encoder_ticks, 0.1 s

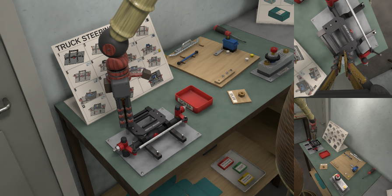R joints -45 38 33 72 1 37 -22, 486 453 960, -2 0 -100, -91 42 2, 8. Torso joints 415. Base. Camera -200 773 1621, 68 -40 -61, -55 -83 -7
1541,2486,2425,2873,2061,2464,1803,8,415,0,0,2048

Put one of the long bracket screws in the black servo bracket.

1541,2483,2426,2876,2054,2457,1939,8,415,0,0,2048
